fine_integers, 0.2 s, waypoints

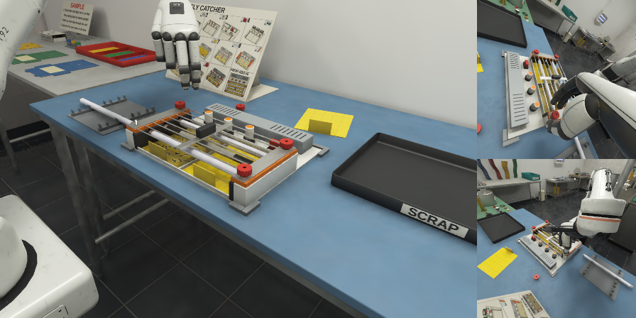R 630 159 133, 2 0 -100, -67 -74 -2, 41, tips 22 35 177, 34 97 178, 9 97 178, -14 57 94, -30 55 84. Base. Camera 69 -472 380, 67 55 -50, 64 -77 1
62975,15856,13297,-29252,11221,-355,4087,2153,3530,17676,3404,9747,17832,910,9745,17781,-1422,5674,9382,-3046,5527,8422,0,0,0

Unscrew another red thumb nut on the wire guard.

59326,16027,9675,-25779,18076,87,4100,2142,3454,17649,3402,9743,17834,908,9829,17780,-1428,5665,9386,-2935,5532,8391,2,18,8
